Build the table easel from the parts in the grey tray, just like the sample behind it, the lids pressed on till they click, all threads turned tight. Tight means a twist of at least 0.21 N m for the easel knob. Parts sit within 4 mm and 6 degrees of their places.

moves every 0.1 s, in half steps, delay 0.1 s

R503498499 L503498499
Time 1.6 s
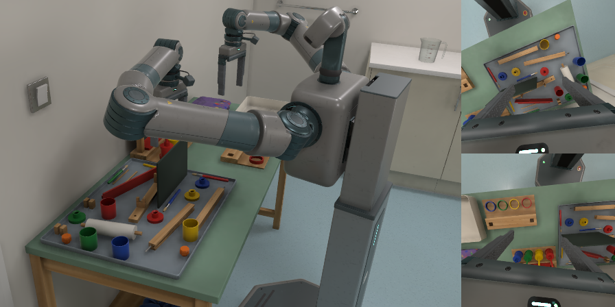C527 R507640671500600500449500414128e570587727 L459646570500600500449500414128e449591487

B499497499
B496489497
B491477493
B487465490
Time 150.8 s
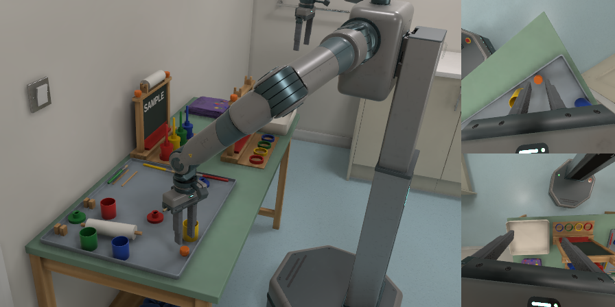C527 R587617766500600501454500411128e664562799 L477707522500600500430500428037e533579499

L502556501500504500500
L504544501
L502524501
hold
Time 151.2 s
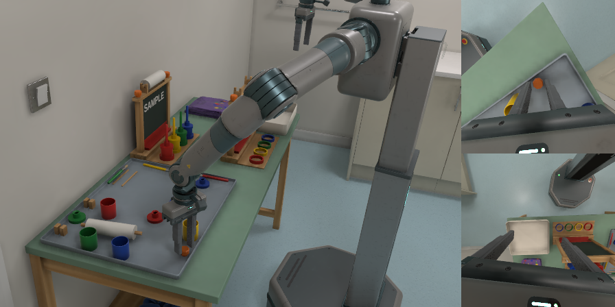C527 R587617766500600501454500411128e664562799 L476716522500600500429500430037e528582503

hold
hold
L502498501500500500463
hold
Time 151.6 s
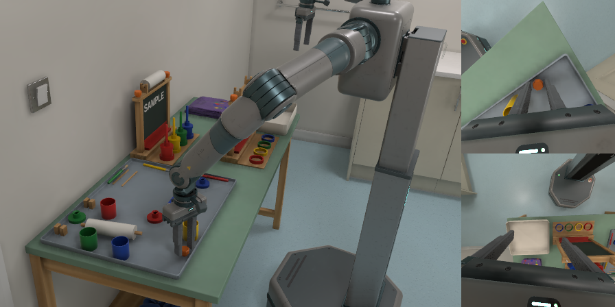C527 R587617766500600501454500411128e665562799 L477716521500600500429500430037e527583503

hold
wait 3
L502482501
L503460503
L505430515500498500500
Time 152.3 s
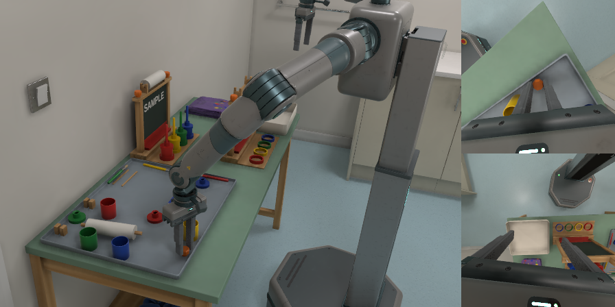C527 R587617766500600501454500411128e664562799 L477716521500600500429500430028e527582503

L512410532500494500500
L520408569500484500500
L528418604500476500500
L535428632500470500500
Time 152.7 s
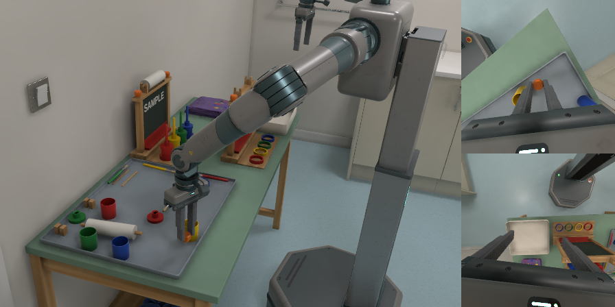C527 R587617765500600501454500411128e664562799 L478703526500600500431500427028e534578498

L539430646500468500500
L541430651503466499500
L540430653503466499500
L541432651503466499500e447498540
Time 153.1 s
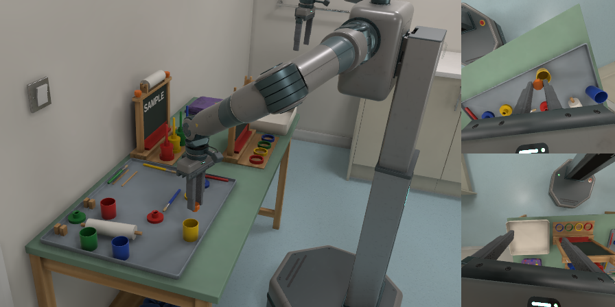C527 R587617766500600501454500411128e664562799 L483691550499600500446499416028e533576499

L543432652501466498500
L541432651500466500500
L541432651501466498500
L541432651500466500500
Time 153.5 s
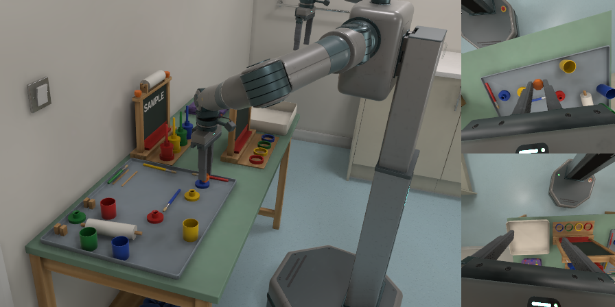C527 R587617766500600501454500411128e664561799 L489680576500600500463500407028e523576506

L543432652501466498500e412494602
L543432652503466499500e413488611
L541430651503466499500e414484624
L541432651502464501500e419482630
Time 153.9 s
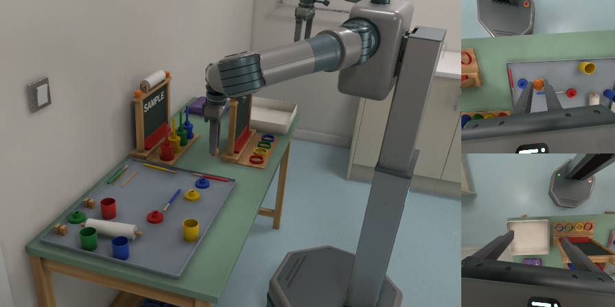C527 R587617766500600501454500411128e665561799 L495668602500600500482500402028e508576522

L541430651500464500500
L541430651500466500500
L541430651501466498500
L541432651503466499500
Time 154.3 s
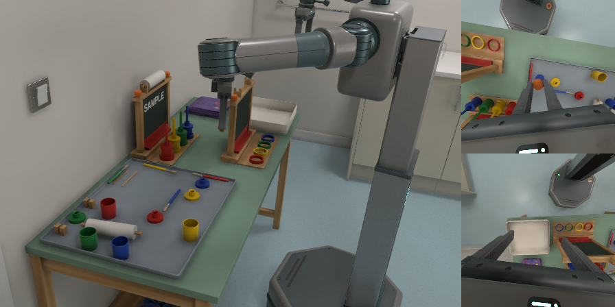C527 R587617766500600501454500411128e665562799 L501657628499600499503499400028e495573545

L542432649502466501500e463466659
L542434649502466501500e476462666
L541434651502466501500e487458665
L542444654502466501500
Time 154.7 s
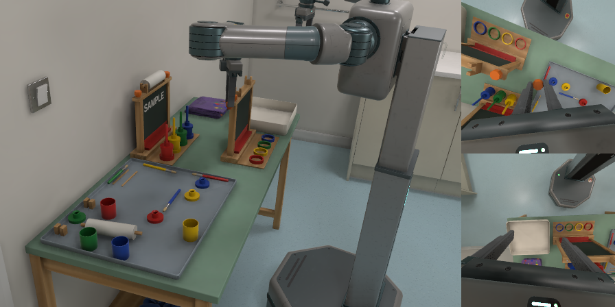C527 R587617766500600501454500411128e665561799 L508645654499600500523500403028e487567572

L541448655502466501500
L543466658502466501500
L544476661503466499500
L544488661502466501500e540494659
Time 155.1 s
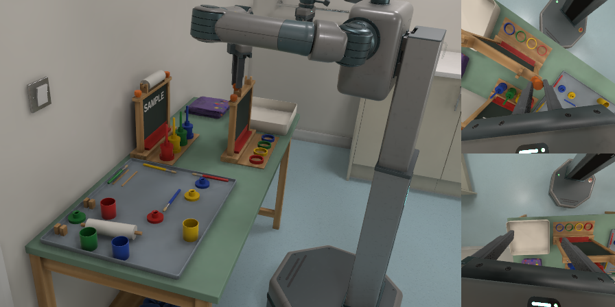C527 R587617766500600501454500411128e665562799 L514637681499600499542499409028e487562601

L544492661502466501500e552498661
L543496662502466501500e563500659
L541496662502466501500e573508652
L540498659504466501500e582508645
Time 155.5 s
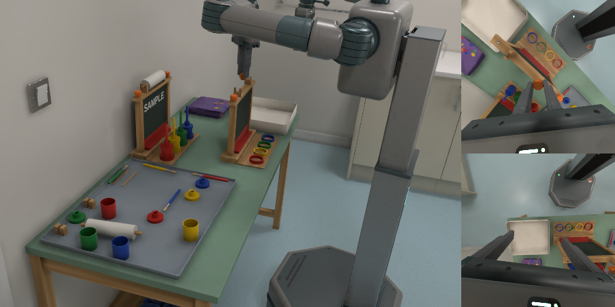C527 R587617766500600501454500411128e665561799 L521635709500600498560499420028e495561629

L539500650504468501500
L531510624504474501500
L524524592504480501500
L513536552
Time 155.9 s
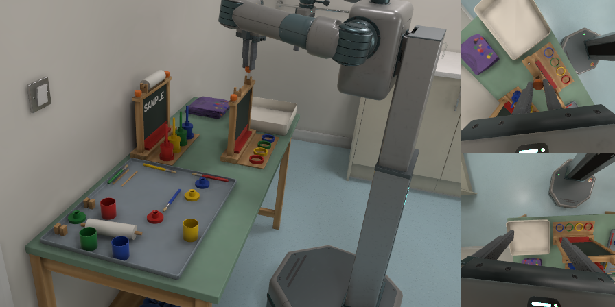C527 R587617766500600500454500411128e664561799 L527635735501600498574499432028e509563652

L503542522
L499534504
L497522497
L499512496
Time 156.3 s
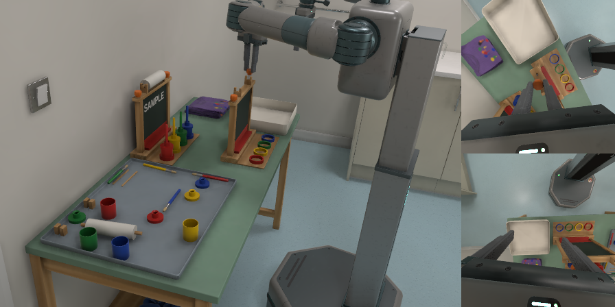C527 R587617766500600500454500411128e664561799 L529642742500600500577500436028e514567658

hold
L501502496
hold
hold
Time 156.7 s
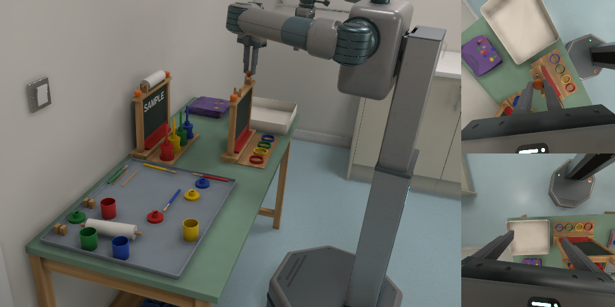C527 R587617766500600500454500411128e664561799 L529644742500600500577500436028e514569658

hold
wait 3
L500498494
hold
hold
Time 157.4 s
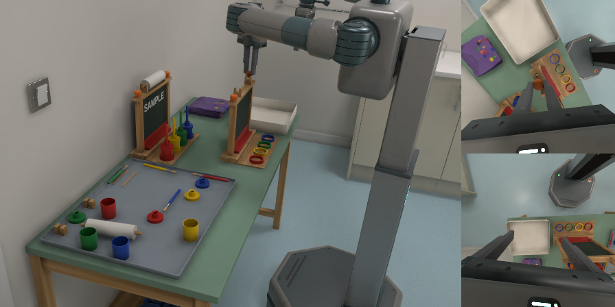C527 R587617766500600500454500411128e664561799 L529644742500600500577500436028e514569658

hold
L501496496
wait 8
L507500505
L514502514499498502500
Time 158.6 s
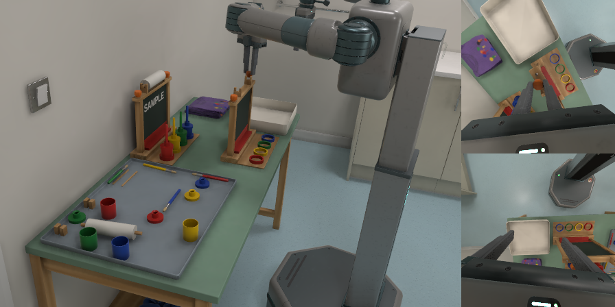C527 R587617766500600500454500411128e664561799 L529644742500600500577500436028e513569658

L518504519
L517506517
L511510510
L506514502
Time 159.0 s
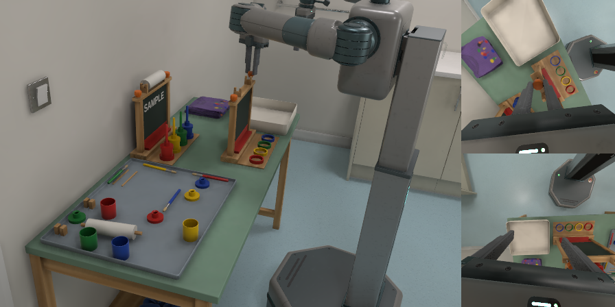C527 R587617766500600500454500411128e664561799 L531645745499600499577500437028e516569661

L503516497
L501514496e506508506
L501514496e506506506
L501512496
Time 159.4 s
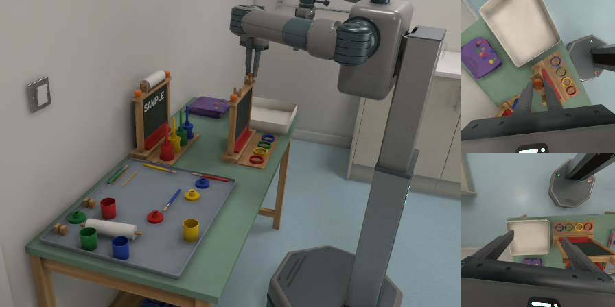C527 R587617766500600500454500411128e664561799 L531648746499600499577500437028e517571662

L501508496
hold
hold
hold
L499502496500544500500
